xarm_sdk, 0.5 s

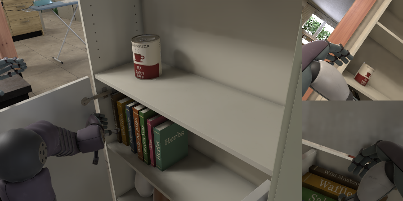R 633 -204 131, 80 -42 -43, 47 89 0, 49, tips 15 9 140, 21 74 141, 4 74 140, -12 75 136, -28 77 121. L 501 55 421, -13 -99 -4, -90 14 -42, 114, tips 15 24 137, 21 -109 141, 4 -109 141, -13 -110 136, -28 -111 118. Camera -274 -501 753, 87 12 -48, 10 -99 -7
right.set_servo_cartesian([633.3, -203.7, 130.9, -179.7, 64.3, 152.5])
right.set_gripper_position(368)
right.move_thumb(15.1, 9.3, 139.7)
right.move_index(20.6, 73.6, 140.6)
right.move_middle(4.5, 73.8, 140.4)
right.move_ring(-12.2, 75.2, 136.2)
right.move_little(-27.8, 76.8, 120.8)
left.set_servo_cartesian([501.3, 55.1, 421.4, -95.6, -64.9, 177.5])
left.set_gripper_position(850)
left.move_thumb(15.0, 24.4, 137.4)
left.move_index(21.1, -109.3, 140.6)
left.move_middle(4.0, -109.3, 140.5)
left.move_ring(-12.6, -110.0, 135.9)
left.move_little(-28.0, -111.1, 118.1)

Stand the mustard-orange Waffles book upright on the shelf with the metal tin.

right.set_servo_cartesian([649.0, -207.3, 115.2, -180.1, 64.2, 152.5])
right.set_gripper_position(320)
right.move_thumb(15.2, 16.2, 139.3)
right.move_index(20.6, 68.4, 139.8)
right.move_middle(4.3, 71.9, 140.4)
right.move_ring(-12.2, 72.7, 136.2)
right.move_little(-27.8, 75.6, 120.7)
left.set_servo_cartesian([500.9, 55.6, 421.4, -95.6, -64.8, 177.5])
